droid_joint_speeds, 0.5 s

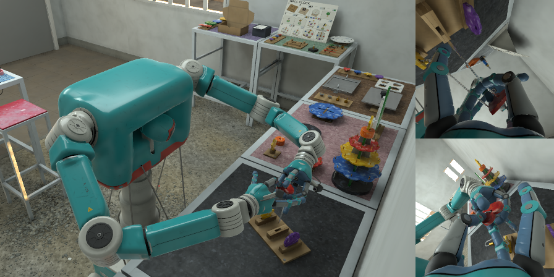R joints 61 40 -50 86 132 -31 115, 563 -3 190, 21 97 -11, -1 -11 -99, 0, tips 0 -6 122, 75 0 122, 0 8 123, -83 0 119. L joints 67 33 -48 66 -56 56 24, 585 12 147, 2 -93 -36, 100 3 0, 0, tips 0 4 112, 75 0 121, 0 -4 113, -75 0 122. Torso joints 337. Base. Camera 796 -757 817, -45 72 -53, 84 55 3

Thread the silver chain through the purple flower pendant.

[0.24, 0.08, -0.22, -0.05, -0.14, -0.14, -0.12, 1.00, 0.000, 0.000, 0.000, 0.000, 0.000, 0.000, 0.000, 0.000, 0.000, 0.000, 0.000, 0.000, -0.03, 0.13, 0.02, -0.01, 0.01, 0.02, 0.02, 1.00, 0.000, 0.000, 0.000, 0.000, 0.000, 0.000, 0.000, 0.000, 0.000, 0.000, 0.000, 0.000, -0.002, 0.000, 0.000, 0.000]
